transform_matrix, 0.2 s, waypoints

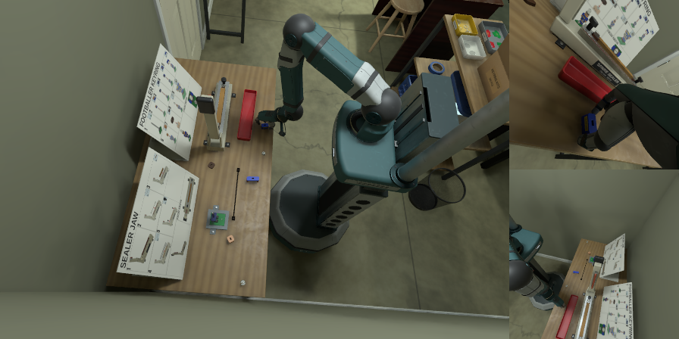R 400 -162 837, -3 -13 -99, 96 -29 1, 29, tips 15 17 125, 15 77 125, 6 43 74. Base. Camera 422 592 1987, -1 -41 -91, -99 -15 7
matrix: 0.288 0.957 -0.029 0.400 0.949 -0.289 -0.129 -0.162 -0.132 0.009 -0.991 0.837; gripper: 0.029; thumb: 0.015 0.017 0.125; index: 0.015 0.077 0.125; middle: 0.006 0.043 0.074
base: 0.000 0.000 0.000

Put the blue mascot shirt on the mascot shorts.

matrix: 0.611 0.787 0.087 0.401 0.782 -0.617 0.091 -0.164 0.125 0.013 -0.992 0.837; middle: 0.006 0.043 0.073
